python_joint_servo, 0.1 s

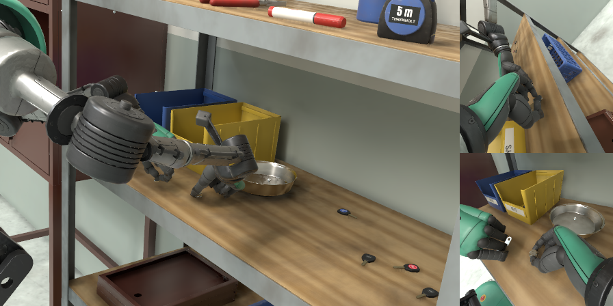R joints 37 76 -52 99 129 -43 -17, 448 -250 19, -24 63 -74, 93 36 0, 4, tips 13 34 123, 16 61 125, 7 45 63, -11 43 56, -22 42 51. L joints 41 6 -61 103 29 -69 -21, 407 -172 20, 40 -2 -92, -9 99 -6, 3, tips 18 -33 106, 18 -58 108, 7 -45 63, -10 -43 56, -22 -42 51. Torso joints 301. Camera -277 -1166 493, 63 71 -32, 77 -63 9
right.servo_j([0.654, 1.333, -0.908, 1.721, 2.246, -0.754, -0.289])
right.gripper.move(0.004)
right.move_thumb(0.013, 0.034, 0.123)
right.move_index(0.016, 0.061, 0.125)
right.move_middle(0.007, 0.045, 0.063)
right.move_ring(-0.011, 0.043, 0.056)
right.move_little(-0.022, 0.042, 0.051)
left.servo_j([0.715, 0.103, -1.061, 1.805, 0.502, -1.197, -0.368])
left.gripper.move(0.003)
left.move_thumb(0.018, -0.033, 0.106)
left.move_index(0.018, -0.058, 0.108)
left.move_middle(0.007, -0.045, 0.063)
left.move_ring(-0.010, -0.043, 0.056)
left.move_little(-0.022, -0.042, 0.051)
torso.move(0.301)

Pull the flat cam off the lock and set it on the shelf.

right.gripper.move(0.000)
right.move_thumb(0.016, 0.050, 0.118)
right.move_index(0.018, 0.046, 0.120)
right.move_ring(-0.011, 0.043, 0.055)
left.servo_j([0.674, 0.113, -1.076, 1.845, 0.370, -1.221, -0.260])
left.gripper.move(0.000)
left.move_thumb(0.018, -0.038, 0.104)
left.move_index(0.019, -0.053, 0.105)
left.move_middle(0.007, -0.045, 0.062)
left.move_ring(-0.010, -0.043, 0.055)
left.move_little(-0.021, -0.041, 0.052)
